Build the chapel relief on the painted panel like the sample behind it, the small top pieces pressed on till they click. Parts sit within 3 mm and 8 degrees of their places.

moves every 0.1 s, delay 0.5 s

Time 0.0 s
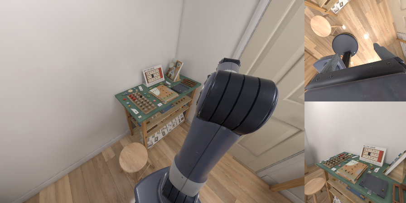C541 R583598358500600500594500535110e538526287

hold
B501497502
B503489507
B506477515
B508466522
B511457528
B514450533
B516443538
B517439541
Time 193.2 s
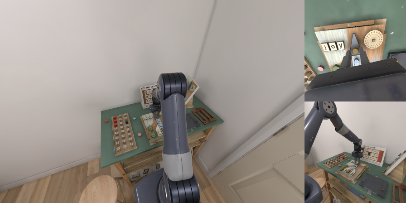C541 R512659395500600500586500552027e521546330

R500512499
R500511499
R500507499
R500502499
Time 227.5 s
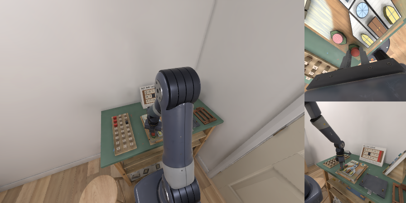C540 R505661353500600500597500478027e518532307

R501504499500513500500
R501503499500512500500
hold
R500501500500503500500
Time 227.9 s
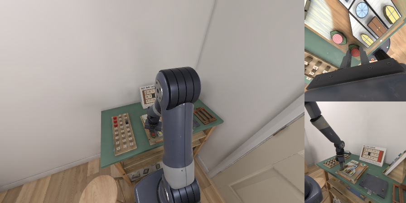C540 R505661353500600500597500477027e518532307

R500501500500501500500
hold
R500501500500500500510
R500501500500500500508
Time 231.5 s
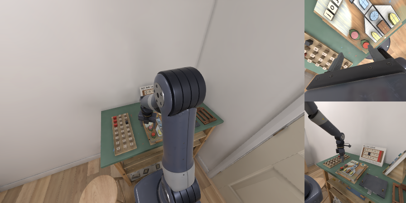C541 R495645359500600500598500482082e518529300

R488474509499483500500
R489476508499485500500
R494486505500491500500
R499496502
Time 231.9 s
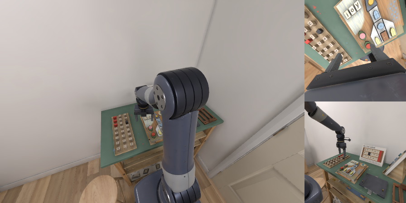C541 R489633363500600500600500508090e518528297

hold
hold
hold
hold
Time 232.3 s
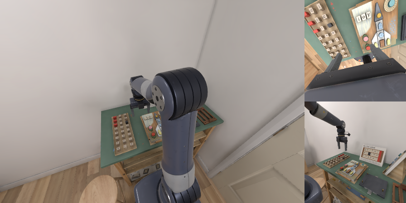C541 R484622367500600500595500532090e517529297

hold
hold
hold
hold
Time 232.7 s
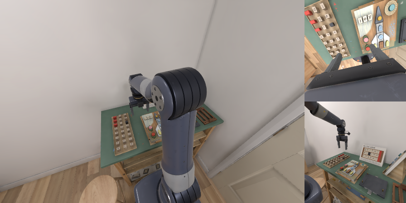C541 R483621368500600500594500535090e517529298

hold
hold
hold
hold
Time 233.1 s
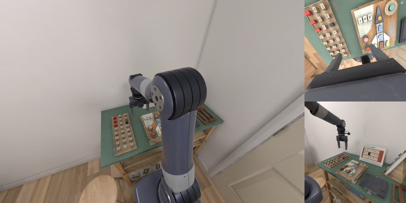C541 R483621368500600500594500535090e517529298

hold
hold
hold
hold
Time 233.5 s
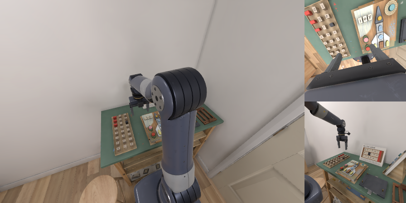C541 R483621368500600500594500535090e517529298

done
